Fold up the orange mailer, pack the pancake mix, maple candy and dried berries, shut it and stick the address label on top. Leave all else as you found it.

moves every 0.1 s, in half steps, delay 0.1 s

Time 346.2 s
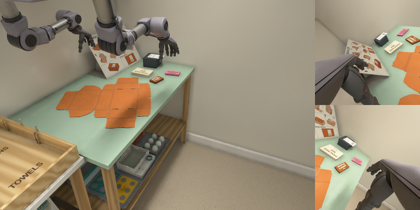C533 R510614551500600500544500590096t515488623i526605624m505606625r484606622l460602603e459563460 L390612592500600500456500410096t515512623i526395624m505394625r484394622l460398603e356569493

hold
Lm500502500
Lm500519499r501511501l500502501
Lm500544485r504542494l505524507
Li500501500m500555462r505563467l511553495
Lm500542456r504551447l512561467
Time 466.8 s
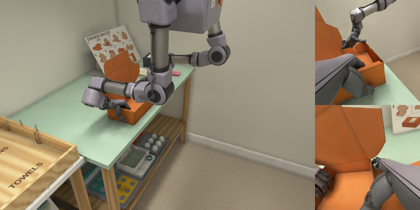C533 R478660533476560424417529548096t515463607i529632604m505633605r481633602l455625581e574597517 L460666482537593496459513410023t515473624i522434626m505434625r487434621l468433609e501603438

hold
Lr500500501
hold
hold
Lr500501500
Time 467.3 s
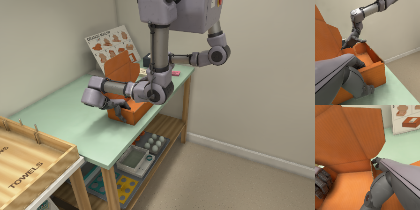C533 R478660533476560424417529548096t515462606i529632604m505633605r481633602l455625581e574597517 L460666481538592496459513410022t515472624i522434626m505434625r487433622l468433609e501603438

hold
Rt498502501 L501504499
Ri500497503
Lr500501499
hold
Lm500501499
Li500501500
R501506499t497502501 L500502497501498499500t500497500i500503500m500501500l501504500
R501508499 L500504494507496495500t501494499i500504499l501506500
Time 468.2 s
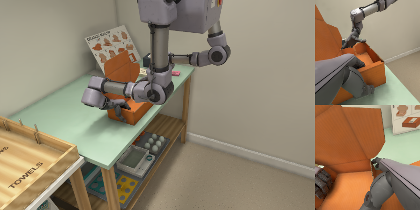C533 R478660533476560424417528548096t516462607i529632605m505633605r481633602l455625581e574597517 L460666482538592496459513410022t515472624i522435626m505434625r488434621l468433609e501603438

R500510497 L500504494510496495500t501485496i499508498m500504499r500501500
R500510497 L500506494508496494500t503475490i499513495m500507497r500503499l500502500
L500506494505496494500t503471488i499514495m500507497r500503499l500502499
R501510499t495502501 Li499510496r500503499l500502500
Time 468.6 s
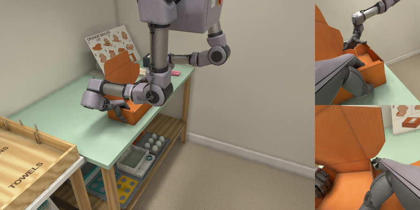C533 R478660533476561424417528549096t517462606i529632605m505633605r481633602l455625581e574597516 L460666481539592501460518410011t515467624i521443623m505439623r488436621l469438609e500603435

Ri500497501 L501506499502496494500t503472488m500503499
Rt494503501 L504508501i500506498m500503500
Li499507498r500501500l500502500
Rt493503501i500498501 Lt503474488m500502500
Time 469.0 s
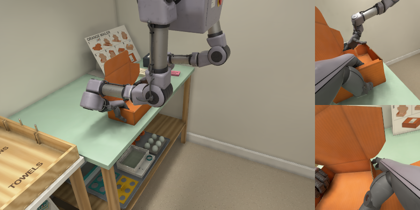C533 R478660533476561425417528549096t517462606i529631605m505633605r481633602l455625582e574597516 L459666481538592502460519410005t515464623i521444623m505444622r488438620l469439609e500603434

Ll500502499
Li499508497r500501500
Ri500499501 Ll499501500
Rt492503501 L504510501499496492500m500502499l499499500
L504514501497496492500r500501500l499499500
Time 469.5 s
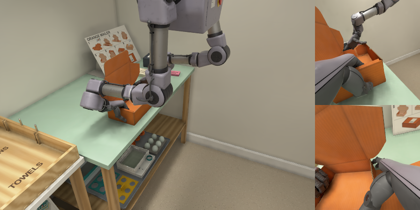C533 R478660533477561425417528549096t517462606i529632605m505633605r481633602l455625581e574597516 L459666481539592502460519410004t515464623i521445623m505444622r488439620l469441609e500603434

Ri500499501 L507518501493498493500t502474489l499500500
R501510499 L510522501490498494500t503474489i499510496
Rt492503501 L513524501487500491500r500501500
Rt491504502 L516526500485502490500
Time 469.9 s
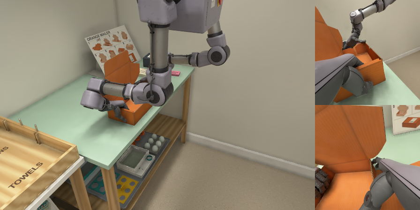C533 R477660533477561425418529549096t516462606i529632605m505633605r481633602l455625581e574597516 L459667480536593498459514410004t516462623i521444624m505443623r488440620l469440609e501603436

Ri500499501 L517528502482502490500
L520528502481504491500m500503499
L520528502481504491500
L520528502484504491500
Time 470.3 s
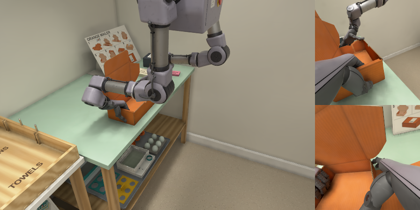C533 R477660534477561425418529549096t516462606i529631605m505633605r481633602l455625581e574597516 L459667480533594489456505410003t516461622i521443624m505442623r488441620l469440609e502603441

Ri500501500 L520528502488502489500
Rt491504502
Ri500501499
hold
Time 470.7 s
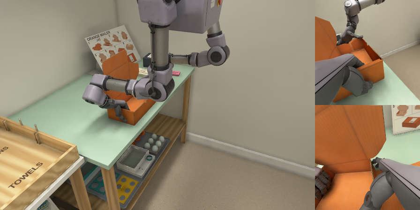C533 R477660533477561424418529549096t516462606i529632604m505633605r481633602l455626581e574597516 L459668480533593485454502411003t516461622i521443624m505442623r488441620l469440609e502603443

Rl500499500 Lt502478491r500501500
Lt501489496i500505498m500501500
Lt500500499i500500501m500499500r500499500
Rt491504502l500499501 Lt500500499i500499500l500499500
Lt500499499i500498500r500497501
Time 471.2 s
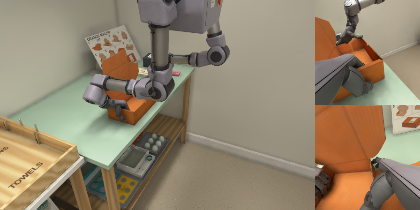C533 R477660534477561424418529549096t516462606i529633604m505633605r481633602l455625580e574597516 L460668481533593485454502411008t516465623i521443625m505442623r488443619l469440609e502603443

Rl500499502 Lt500498500m500498500r500496502l500498500
Lt500499500i500497500m500498500r500494502l500498500
Lt500500499i500497500m500497500r499492502l499497500
Rl500498503 Lt500498499i500499500m500501500l500499500
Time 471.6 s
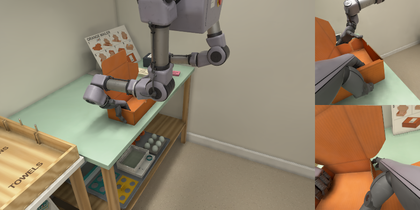C533 R477660534477561425418529549096t516462606i529633604m505633605r481633602l455625581e573597516 L460668481533593486455502411012t516467623i522440624m505440623r488443618l469438609e503603443

L518518492498494487500m500501500r499490503l500499500
L520512486506484484500i500499500m500500501r499490503l500499500
R510510504l500498503 L522506485507484483500t500503500i501494501m500494501r499486503l499494500
R516508515i500499501m500500501r500499500l500500501 L517502483505488486500t501502500i500495501m500495501r499489503l499496500
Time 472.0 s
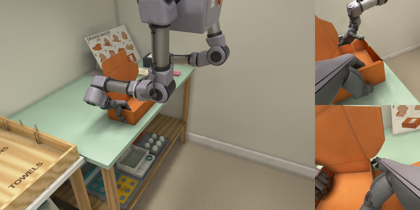C533 R477660534477561424417529549096t516462606i529633604m505633605r481633602l455624583e574597517 L461668481536593492460507409016t515470623i522438624m505439624r487432621l468435609e504603439

R523500531t497503502i499496504m500496504r500496504l500498503 L512502492t501504501i500495501m500494501r500495501l499496500
R526490539t499506504i499493507m500493507r501493507l501496505 L510504495t500505501i500497500m500496501r500502500
R528470549499500504500t504506507i499490509m500490509r501490509l502493508 L506504500t500507501i500495500m500495501r500501499l499496500
R535452560503498505500t503510508i499489509m500489509r501489509l502492508 L504508501t499504500l499497500
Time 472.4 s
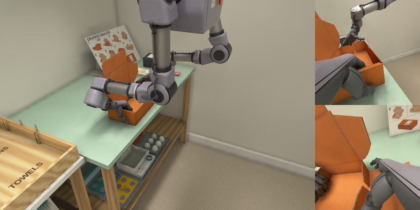C533 R482657542476561424417528548096t514467611i528626611m505627611r482626608l456620589e581596527 L462667480539592494463509408028t516475624i522432625m505432625r487429622l467431609e504603437

R540438557511496515500t501511507i499489508m500488508r501489508l502491509 L506512502t499503500i500497500m500497500l499497500
R542434540520494526500t501512506i499489507m500489507r501489508l502491508 L507516501t499504500i500495500m500494500r500495500l499495500
R541438520525494533500i499489507m500489507r501489507l502490508 L507520498t500507500i501492500m500491500r499492500l498492500
R539442510526492534500t500505503i499489506m500489506r501489506l502490507 L507520495t500510500i501490500m500489500r499490500l498491500
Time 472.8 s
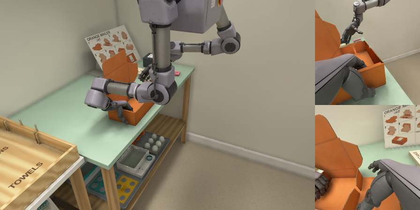C533 R490644552470566431412509547096t515480620i527612621m505613621r483613619l459608599e597587541 L462668481538592495463510408040t515480624i523426625m505425625r487424621l466425609e504603438

R525446496526492534500t500503501i499489505m500489504r501489503l502491505 L507520495t500508500i501492500l498493500
R510452477525494533500t500503502i499493503m500490502r500495501l501494503
R483470453518496524500t500504502i500498501m500497500r500496500 Lr500497501
R455492436t500506502i500497500m500497500r500496500l500501500 Lr500497501
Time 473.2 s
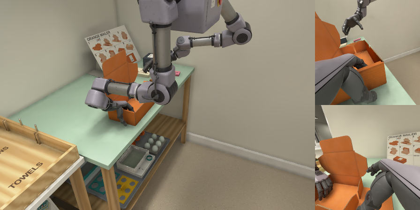C533 R492635548458570442411482542096t516485622i526603625m505601625r484603622l461599604e606580539 L462668482536593496463510408055t515488624i524418625m505418625r486419621l465418609e505603438

R445500451t499506502i500496500 Lr500496501
R457502488i500497500r500498500
R473502521t500505501i500501499l500499501 L510518498r500497501
R479502527t500508502i501506499m500499501l501497502
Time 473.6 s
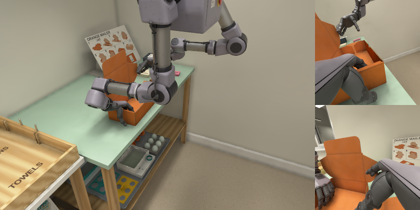C533 R482635544457569442411480542091t515491624i525595627m505600625r485599622l461600604e595588527 L462668481536593496463510408055t515488624i524418625m505418625r486418621l465418609e505603438

R477502523t500514502i500503499m500497500
R476502521t500518502i500498500m500496500 Lr500495501
R474502517t500513501i500496501
R477502514t500491499i500502499m500504500
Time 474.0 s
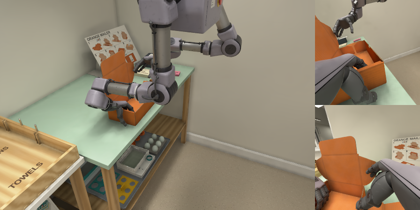C533 R477635548458569442411480541072t515509626i525596627m505595625r485599622l462596606e590592531 L462668481536593496463510408055t515489624i524418625m505418625r486418622l465418609e505603438

R485502508m500506499
R492502506t500487498m500507499 Lr499494501
R507500498i500501499
R523498489t500497499i500501500m500502500r500499500l500499500
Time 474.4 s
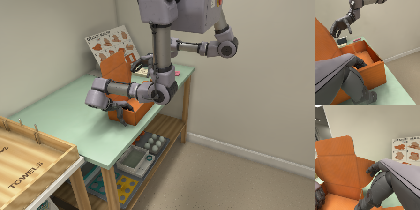C533 R475635549457569442411480542090t515495625i525599626m505600625r485599622l462596606e589593532 L462668481536593496463510408055t515489624i524418625m505418625r486418622l465418609e505603438

R550500491503498500500t500502500i500497500m500495501r500496500l501496502
R578506505504496498500t500506500i499494500m500490501r501492500l501494502
R586514523511490494500t500509500i499490500m500488500r501490500l501495502 Lr499494500
R572520537521482489500t500510500i499490500m500489500r501489500
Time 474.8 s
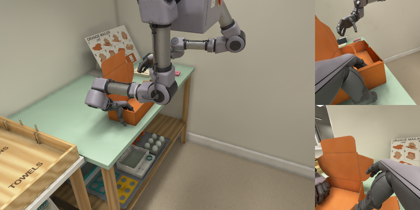C533 R488637550461572443410480538078t515500625i525593626m505592626r485592621l463590609e602584540 L462668481536593496463510408055t515489624i524418625m505418625r486418622l465418609e505603438

R557526545528476487500t500509500i500496500m500496500r500495500l501495501
R550530547530476487500t500504500i500496500m500496500r500496500l501496500
R549530544529476485500t500504500i500496500
R549530544529476485500t500502500i500498500 Lr500498501
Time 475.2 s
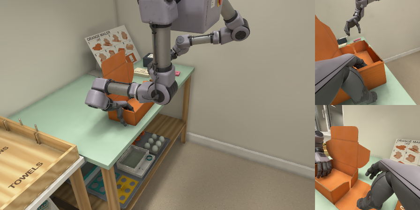C533 R500643560477586454403483518063t515508625i524586626m505585625r486585621l464584609e606576556 L462668481536593496463510408055t515489624i524418625m505418625r486414621l465418609e505603438

R548530545530474484500t500509500i500496500m500497500 Lr500499501
R549530544532474485500t500499500i500501500m500499500 Lr500499501
R549530544530476487500t500505500i500497500m500498500 Lr500500501
R549532544529476485500t500497500i500501500m500501500
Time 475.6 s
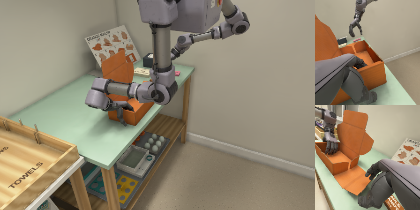C533 R510649570493596471400492498058t515511625i524584626m505583625r486585621l464585609e608570565 L462668481536593496463511408055t515489624i524418625m505418625r486414622l465418609e505603438

R536524532522482487500 Lr500501500
R519510514511492494500i500501500
Lr500501500
R501500499 Lr500502501
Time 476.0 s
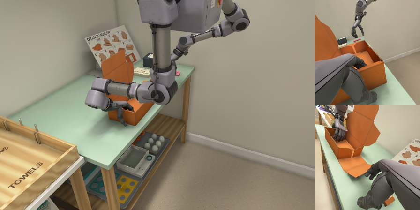C533 R515652575500598481401498489059t515510625i524584626m505584625r486585621l464585609e608569567 L462668482536593496463511408055t515489624i524418625m505418625r486415622l465418609e505603437

R501502499500500500500
R496520504499496499500 Lr500503501
R489548512497492497500 Lr500503500
R488564511494492498500 Lr500503500
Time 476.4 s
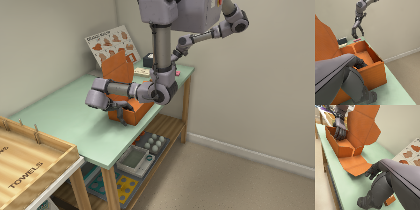C533 R514657576501598480401498486060t515510625i524584626m505584625r486585621l464585609e605573565 L462668482537593497463511408055t515489624i524418625m505418625r486415622l465418609e505603437

R494568500494496500500 Lr500504500
R498548490496500502500
R494522479
R491496474 Lr500505500
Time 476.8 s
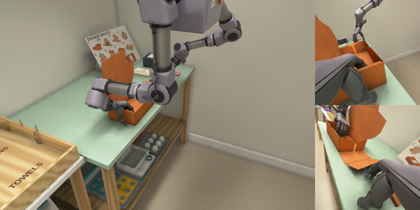C533 R512667574501597477401497485060t515510625i524584626m505584625r486585621l464585609e599582559 L462668482536593496463511408055t515489624i524418625m505418625r486415622l465418609e505603437

R488482471
R486488464
R483504456 Lr501506500
R481516452
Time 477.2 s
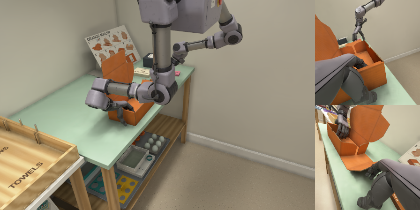C533 R509665567501597477401497485059t515510625i524584626m505584625r486585621l464585609e598585551 L462668482537593497463511408055t515489624i524418625m505418625r486416622l465418609e505603437

R483518459
R488514468
R493508475
R492496485500490503500
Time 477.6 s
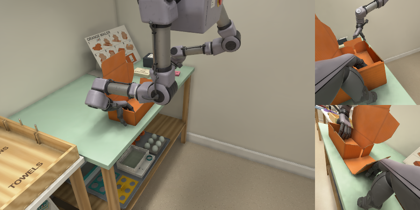C533 R506668560501597477401497485059t515510625i524584626m505584625r486585621l464585609e594589541 L462668482537593497463511408055t515489624i524418625m505418625r486416622l465418609e505603437

R490480494502474507500i500500499 Lr501506500
R486468498502464513500
R486464498500460516500l500499500
R484462491498458517500i500501500m500499500r500499500
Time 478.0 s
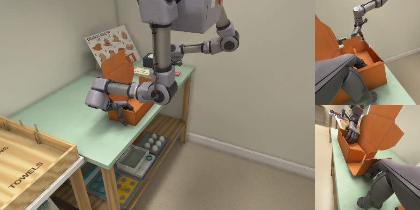C533 R503663559498597478408490463059t515510625i524582625m505584625r486585621l464584609e593589548 L462668482537593497463511408055t515489624i524418625m505418625r486417622l465418609e505603437

R481462486498454520500t500499500i500500501
R476464479500454521500t500500499r500498500l500498500
R473468473501458520500t500505500i500497500m500499500r500496500l501497500
R471472466500460518500t501513499i500495499m500496499
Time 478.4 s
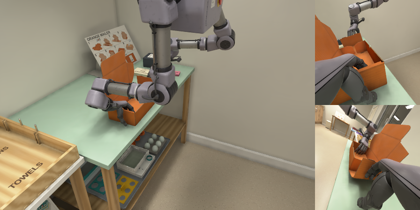C533 R498655556491597477426478436056t515511624i523579626m505583625r486583622l465582609e588590553 L462668482537593497463511408055t515489624i524418625m505418625r486418622l465418609e505603437

R471474461497462516500t501522498i499490499m500494499r500496500l501497500
R471478458494466513500t501517497m500494499
R470484452494472510500t499495501i500502501m500499501r500497500l501497500
R473492452492480509500
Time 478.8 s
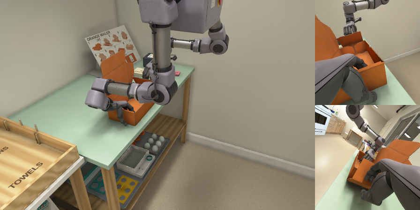C533 R491650547487595471447469421030t516528623i523570625m505575624r486579622l465579609e579596548 L462668482537593497463511408055t515489624i524418625m505418625r486418622l465418609e505603437

R474498453491486508500t499491502i500504501m500500502r500496500l501496500
R473506449486490509500t500495500i501506500m500501500r500499500l500500501
R471510442482492511500t501500500i500504500m500499500r500499500l500499500
R475512446491494508500t500497500i501507500m500503500r500503500l499503500
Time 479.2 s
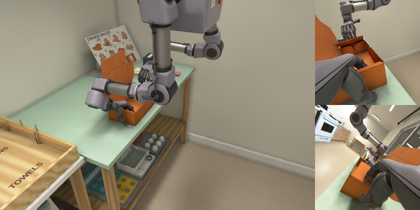C533 R485650536483591461457458420043t515517624i523576625m505575624r487576622l466577610e571600540 L462668482537593497463511408055t515489624i524418625m505418625r486417622l465418609e505603437

R483514459508496499500t500499500i500502500m500503501r500501500l500500499 Lr500504500
R490516469521496492500m500505501r500501500l500501500
R496514483528496487500t500501500i500500501m500502501
R504516493529496485500i500497500m500500501r500499500l500499500
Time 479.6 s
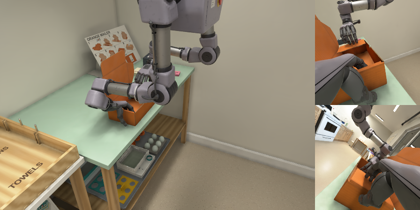C533 R482652530487595471459468415047t515516625i523579625m505578625r486578622l465578609e563601526 L462668482537593496463511408055t515489624i524418625m505418625r486417622l465418609e505603437

R508524497526496486500t500505499i500498500m500499500r500496500l501496500
R508528499518496486500t500508499i500496499m500497500r500495500l501496500
R507526501509498484500
R507522501503498481500m500498500
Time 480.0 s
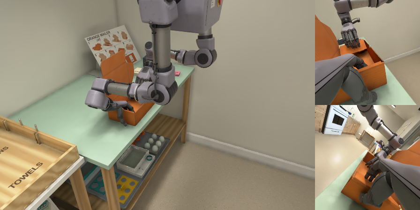C533 R484657530497598483459483411039t515523624i523576625m505577625r487573622l466574609e557601518 L462668482537593496463511408055t515489624i524418625m505418625r486417622l465418609e505603437

R508522499502498480500t500504500i500497500m500497500l500498500
R508520499500500479500t500504500m500497500l501497500
R507520501497500476500i500497500m500497500l501497500
R507518504493500475500t500503500i500497500m500496500r500499500l501496500
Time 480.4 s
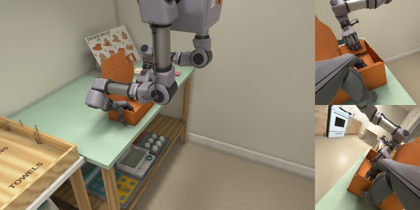C533 R486661530512598482457489410031t515527624i523573625m505574625r487574622l467571609e552602519 L462668482537593496463511408055t515489624i524418625m505418625r486417622l465418609e505603437

R507516504490500478500t500503500i500497500
Rt500503499i500497500m500496499l500499500
R506506502t500505499i500496500m500496499
Rt501505498m500495499r500499500
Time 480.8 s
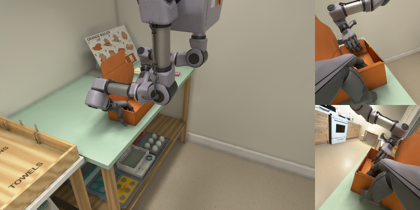C533 R486663531521595478456489411025t515530623i523570625m505572625r487573622l467571609e549602522 L462668481537593496463511408055t515489624i524418625m505418625r486417622l465418609e505603437

R503500500500500500500t501506499i500496499l500499500 L503500500500500500500
Rt501506499i500495499m500495499r500498500
Rt500507499m500495499 Lr500500501
Rt501509497i500495499m500495499l500499500 Lr500497500
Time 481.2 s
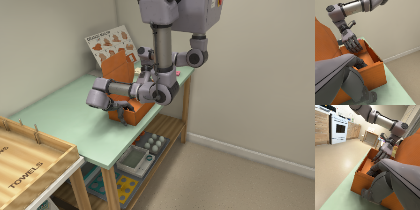C533 R487663531521595478457489411023t515531623i522568625m505570625r487572622l467571609e549602522 L463668482535594497463511408055t515489624i524418625m505418625r486421622l465418609e505603437

Rt501511497i500494499m500494499r500498500
Rt501512497i500493499
R501502501499500499500t501513496m500493498r500498499l500499500 Lr500499500
R502504504497502495500t501515495i499492498m500493498r500497499
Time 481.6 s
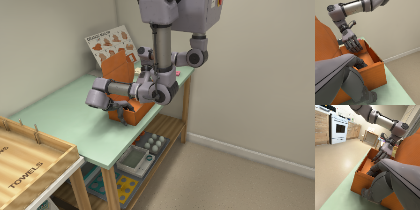C533 R487663531522595478457489411021t515532623i522567625m505569625r487571622l467570609e549602522 L463668481536593497463511408055t515489624i524418625m505418625r486418622l465418609e505603437

R503508505495502490500t501516495i499491498m500492498l500499500
R502510507493500486500i499490497r500498500
R503510508490502494500t502515495m500492498l500498500
R503510508485506502500t501515495i499489497m500491498r500498500
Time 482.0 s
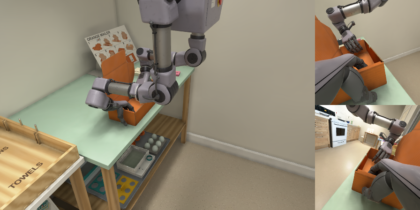C533 R487664532527592473455487412015t516537622i522566625m505568625r487570621l467570609e547603526 L463668481536593496463511408055t515489624i524418625m505418625r486418622l465418609e505603437

R505510507484508509500
R502510507486508509500t501514495i499488496m500491497r500497499l500497500
R499510507492506509500t501515494i499487496r500497499
R499510507t500517494m500491497
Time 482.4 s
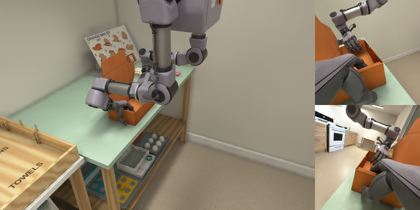C533 R487664532521591464454477414013t517538622i522565625m505566625r487568621l467570609e550603532 L462668482536593496462511408055t515489624i524418625m505418625r486418622l465418609e505603438

R498512506501506501500t500518493i499487496r500498500l500497500
R497512503504504498500
Rt501521491i499486496r500498500
R497510503500506500500
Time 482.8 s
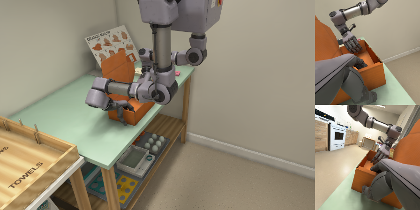C533 R487665532522592467455480413011t517539621i522564625m505565625r487567621l468568609e549603530 L462668482536593496462511408055t515489624i524418625m505418625r486418622l465418609e505603438

hold
Rr500498500l500498500
hold
R499514501
R499520501499506499500r500497499
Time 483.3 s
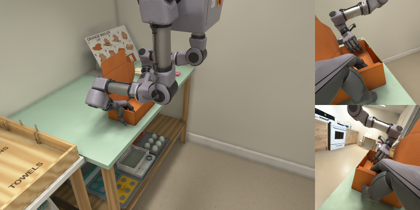C533 R487665532522592468455480413010t518540621i522564625m505565625r488566621l468568609e549603530 L462668482536593496462511408055t515489624i524418625m505418625r486418622l465418609e505603438

R500524500500506497500
R503528497501504493500
R502530494502504489500t500518492i499489496
R504530493505504486500l500498500
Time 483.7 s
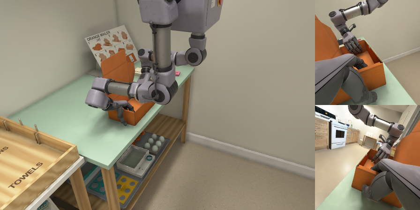C533 R487666533524593471457484411004t518541621i522560624m505560624r488564620l468568609e547603528 L462668482536593496463511408055t515489624i524418625m505418625r486418622l465418609e505603438

R506528490505504486500l500498500
R506528490506502484500l500498500
R508526488503500484500l500498500
R508526488503498484500l500498500
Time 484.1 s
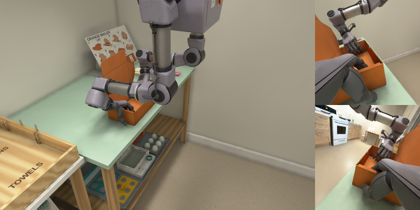C533 R487667533527594479457492410004t519543620i522561624m505561624r488564620l468566609e545603525 L462668482536593497463511408055t515489624i524418625m505418625r486418622l465418609e505603438

Rl500498500
R506526487t500517493i499488496m500494498l500498500
hold
Rl500498500
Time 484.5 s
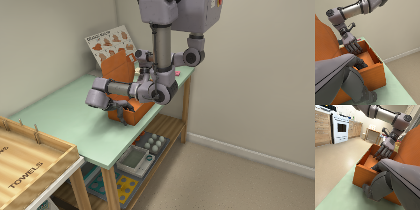C533 R487667533528594480457494410004t519543620i522561624m505562624r488564620l469563609e545602524 L462668482536593497463511408055t515489624i524418625m505418625r486418622l465418609e505603437

R508524488t500516493i499489496l500498500
R504516493499500492500t499513495i499491497m500495499r500500501 L501496496501500499500
R501506499500500497500t499511496i499492498m500496499l500498500 L499486499504500501500
R495502503500500497500t499509497i499493498 L492468503510500506500
R485502508t499509497m500497499r500499500 L481448510518500513500
